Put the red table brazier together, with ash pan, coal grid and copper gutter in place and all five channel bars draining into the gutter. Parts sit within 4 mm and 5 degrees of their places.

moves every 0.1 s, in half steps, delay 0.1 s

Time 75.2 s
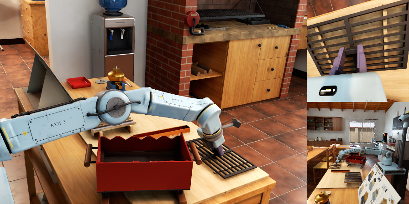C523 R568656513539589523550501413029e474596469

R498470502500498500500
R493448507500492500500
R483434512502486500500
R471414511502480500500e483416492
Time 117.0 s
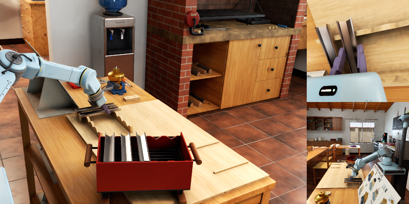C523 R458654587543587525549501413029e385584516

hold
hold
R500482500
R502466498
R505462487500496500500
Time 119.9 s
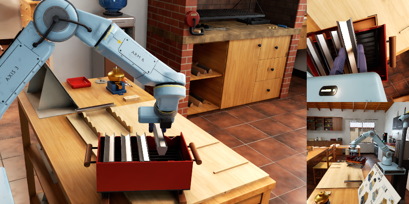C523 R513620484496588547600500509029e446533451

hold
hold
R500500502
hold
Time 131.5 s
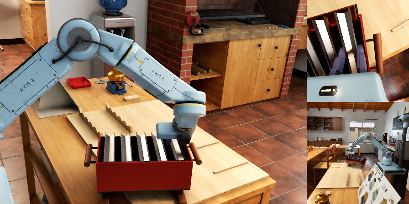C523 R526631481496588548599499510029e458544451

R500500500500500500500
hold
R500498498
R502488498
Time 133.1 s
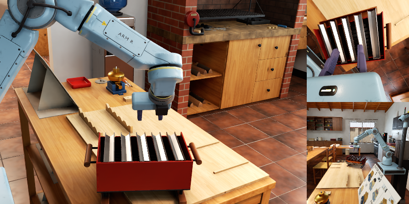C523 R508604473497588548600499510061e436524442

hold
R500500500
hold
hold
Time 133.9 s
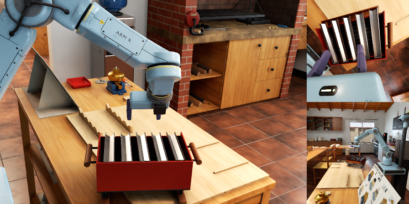C523 R507603472496588548599499510072e435523442

hold
hold
hold
hold
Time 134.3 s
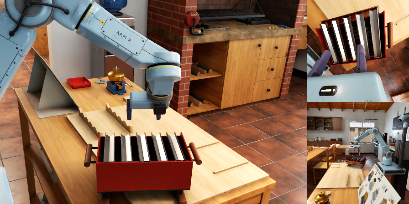C523 R507603472496588548599499510072e435523442

done
